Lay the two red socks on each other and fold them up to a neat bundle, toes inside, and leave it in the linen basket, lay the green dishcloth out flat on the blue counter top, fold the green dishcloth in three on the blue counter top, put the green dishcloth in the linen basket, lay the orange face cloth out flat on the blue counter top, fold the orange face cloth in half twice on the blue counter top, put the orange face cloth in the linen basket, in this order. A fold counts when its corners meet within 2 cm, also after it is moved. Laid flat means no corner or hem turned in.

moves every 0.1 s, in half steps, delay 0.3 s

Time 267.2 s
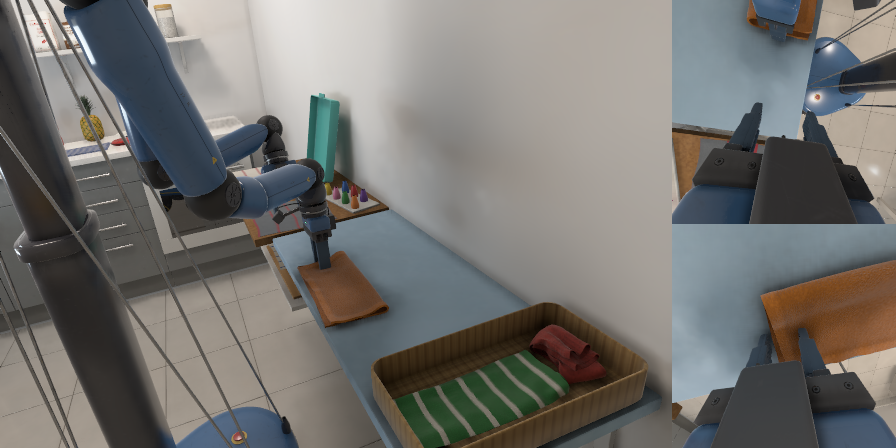C523 R476632495503599490531489405041e438556432 L454608533514591460406500466060e385561504

R503510491500500502490
R502512489502500502493
R504512485
R504510485
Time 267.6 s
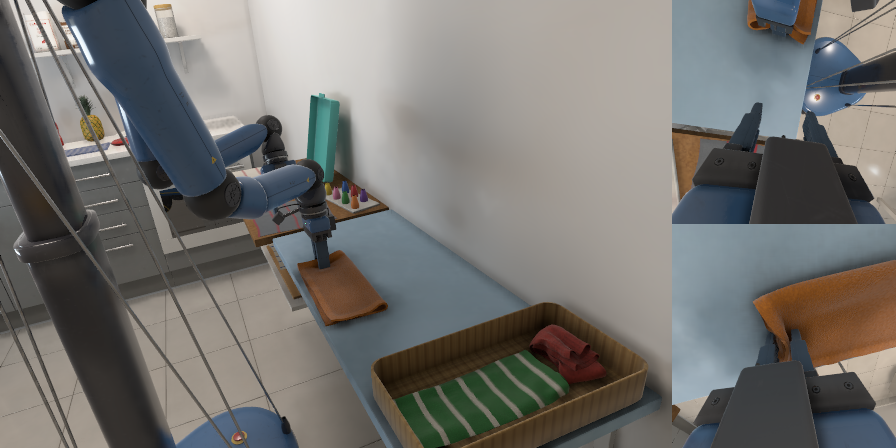C523 R476632494504599489530489405014e438556431 L454608533514591461406500466060e385561504

R502508488
hold
hold
hold
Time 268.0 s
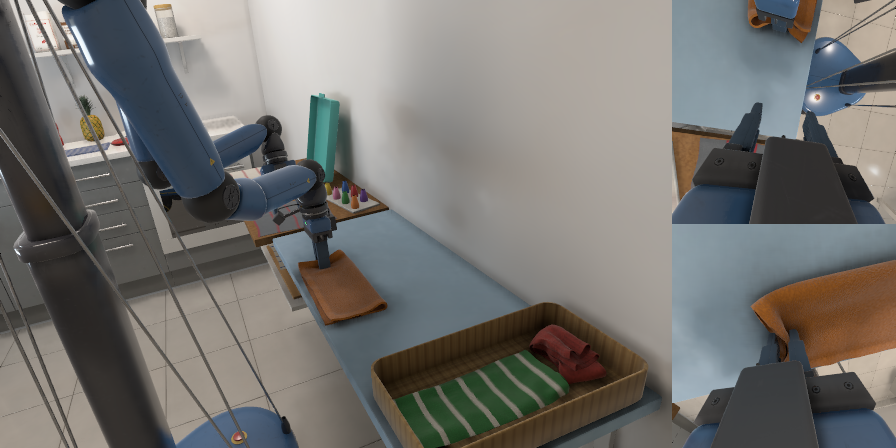C523 R476632493504599490530489405011e438557430 L454608533514591460406500466060e385561504

R501510494498500500497
hold
R501508494500500502497
hold
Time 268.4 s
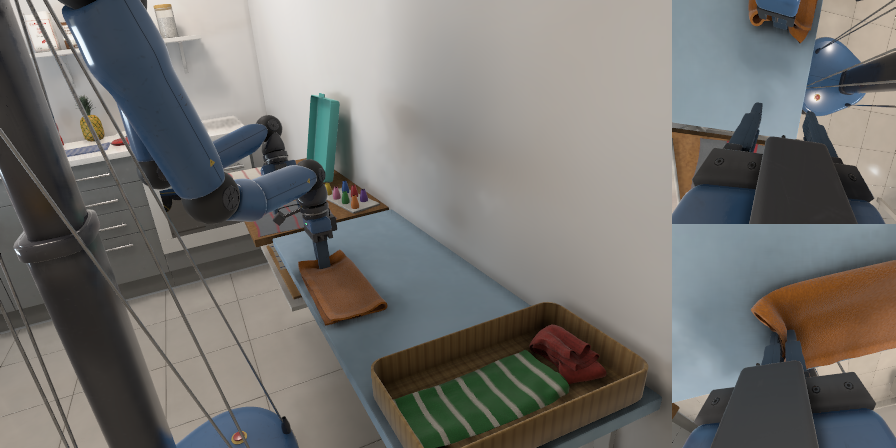C523 R476632493503599491530490405010e438557430 L454608533514591460406500466060e385561504

hold
R501510494498500500500
hold
hold
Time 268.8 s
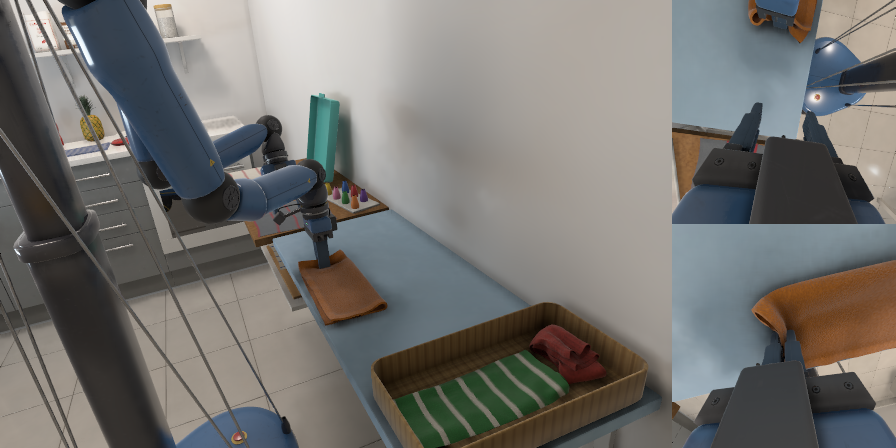C523 R476632493503600491530490405009e438557430 L454608533514591460406500466060e385561504

R504490485511500504500
R508466474519500507500
R512440460521500507500
R518420446521500507500
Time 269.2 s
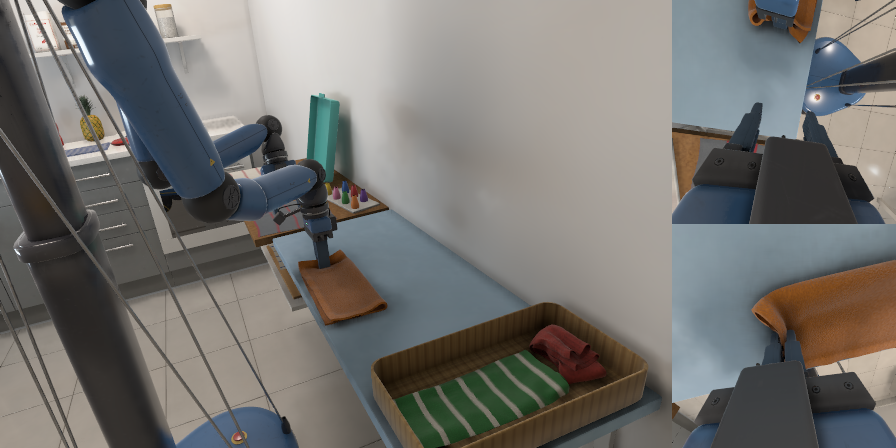C523 R476631493503600491530491405008e437558427 L454608533514591460406500466060e385561504

R521422434521500507500
R524432425521500507500
R526450415523498506500
R528466412523498506500
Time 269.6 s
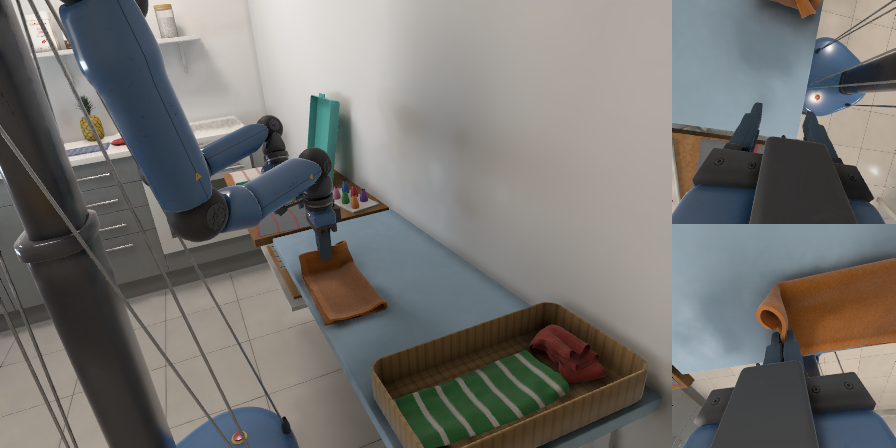C523 R480617483497600508530508405007e432561414 L454608533514591460406500466060e385561504

R524482425519500507500
R519492444513500506500
R509498470507500503500
R503500491502500500500
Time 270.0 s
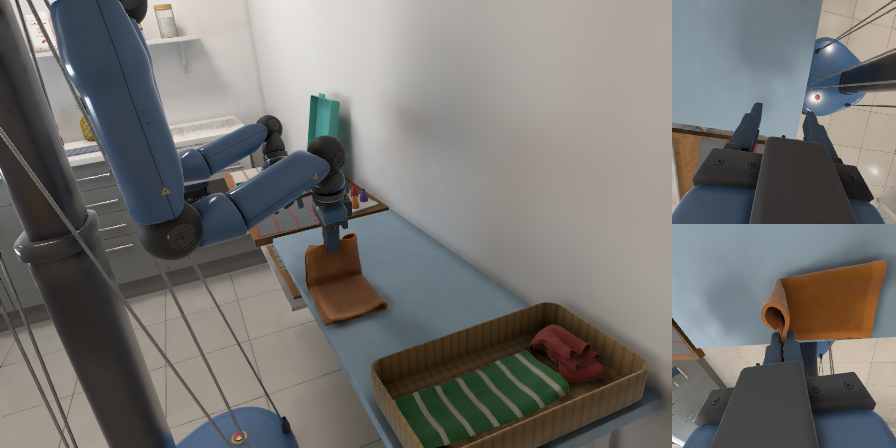C523 R486608466492597525530526408007e425561405 L454608533514591460406500466060e385561504

hold
hold
hold
hold
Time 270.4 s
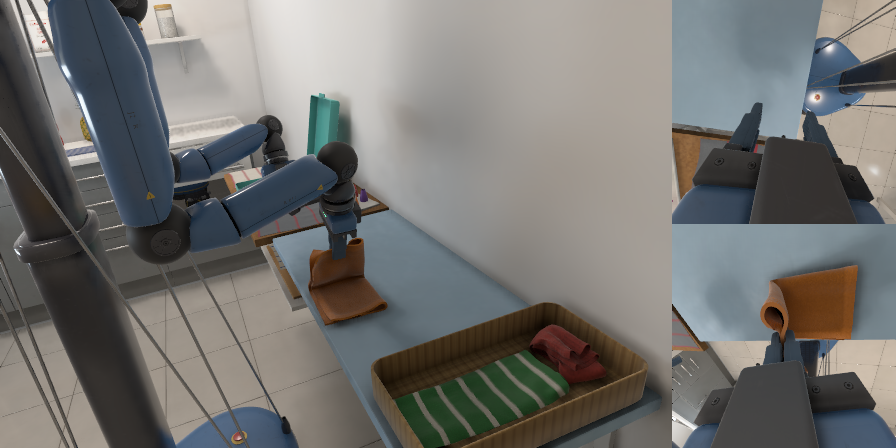C523 R488607460490595529529531409007e424561404 L454608533514591460406500466060e385561504

hold
hold
R504504487504498501500
R509510470509498503500
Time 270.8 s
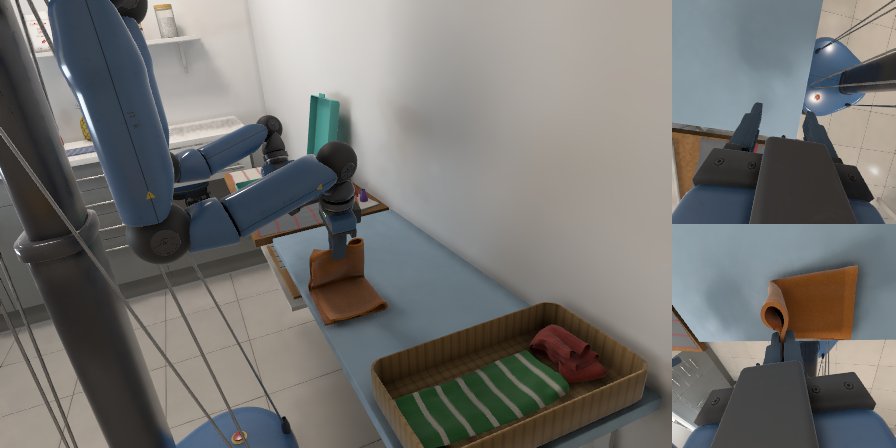C523 R487607460490595529529531409007e424561404 L454608533514591460406500466060e385561504

R516522451513498504500
R519534442515496506500
R516542447511496504500
R514546459506498501500
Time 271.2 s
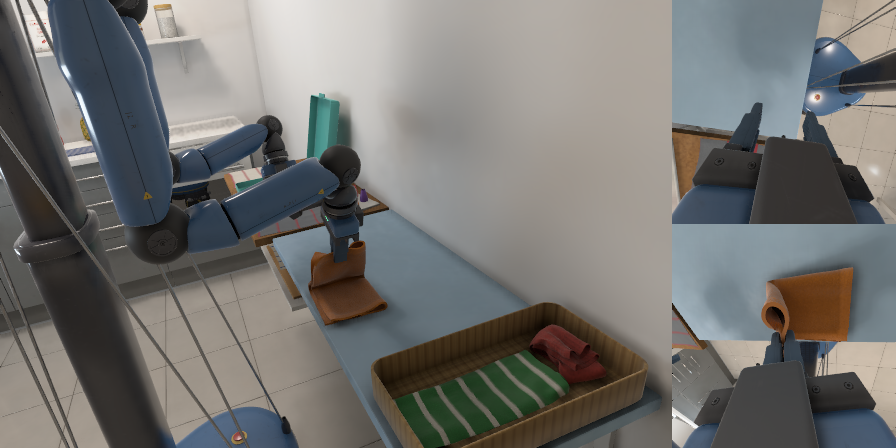C523 R489609456489594533530535411007e422561404 L454608533514591460406500466060e385561504

R510548472
R505546483500500500500
R502536489
R501524494
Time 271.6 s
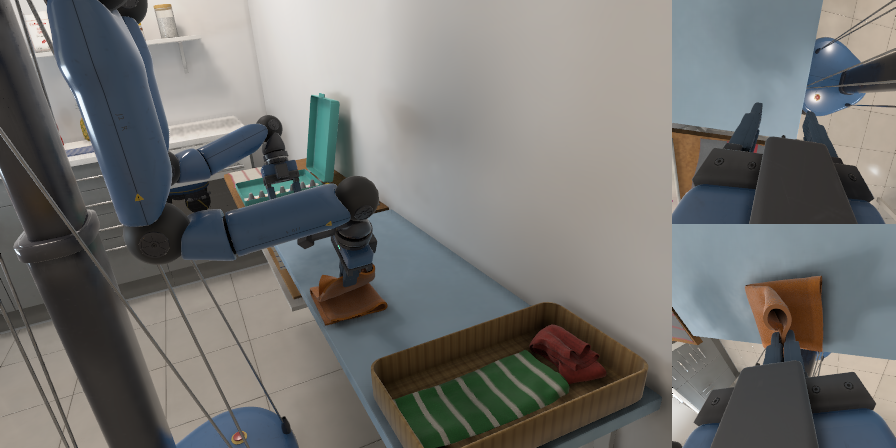C523 R493619445486591540530543415007e423561405 L454608533514591460406500466060e385561504

R502512498
hold
R500500500
hold
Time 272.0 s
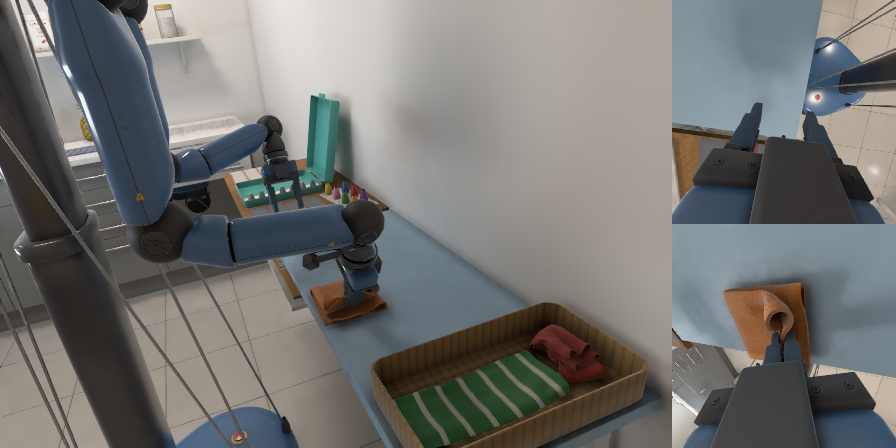C523 R493626443485591540531542415007e424561405 L454608533514591460406500466060e385561504

hold
R500500500500500500513
hold
R500500498
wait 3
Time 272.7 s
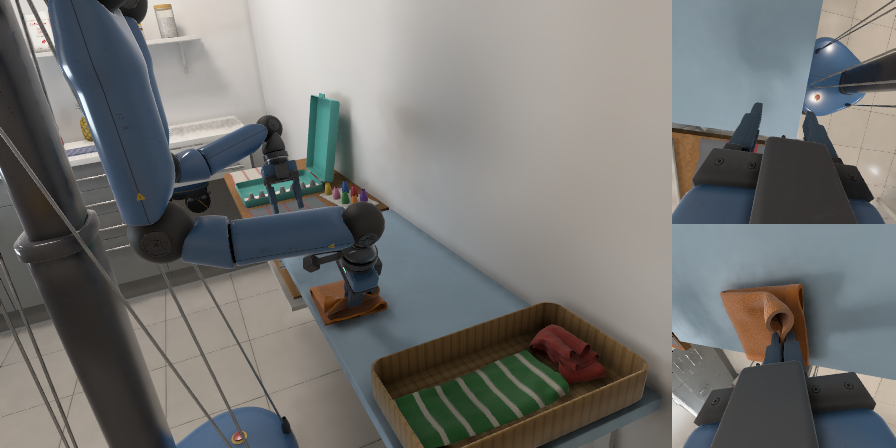C523 R493626443486591539531542415007e424561405 L454608533514591460406500466060e385561504

R500500498498500498518
R501500496489500498500
R503502491481500493500
R506502489472500488500
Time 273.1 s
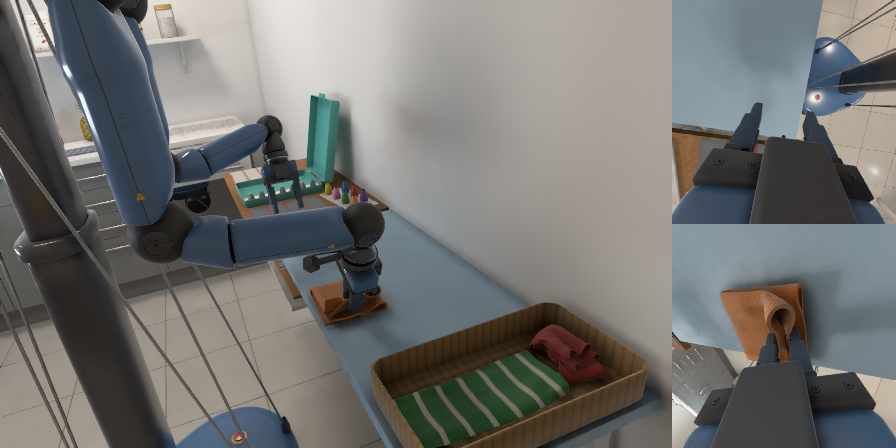C523 R493626442486591539531541414034e424561405 L454608533514591460406500466060e385561504

R506504485466500487500
R505504481466500489500
R508504474472500490500
R511502468476500492500
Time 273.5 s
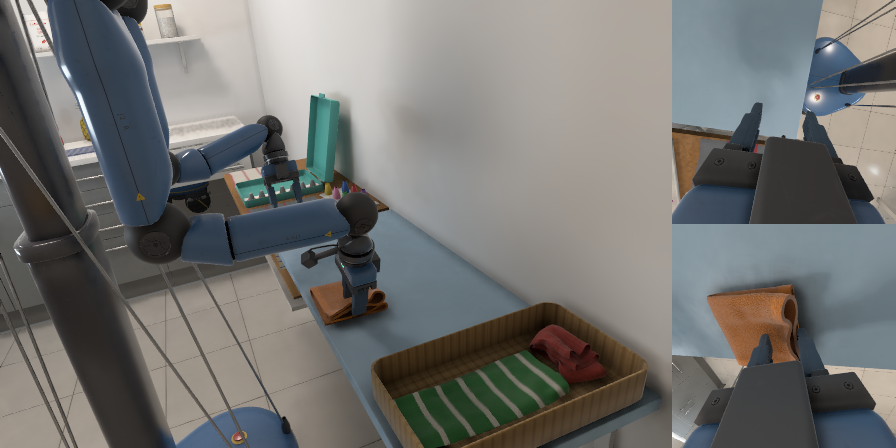C523 R494627440493598520533521408038e423561404 L454608533514591460406500466060e385561504

R512500462483500495500
R514498459491500497500
R512484464496498499500
R508460474498494498500
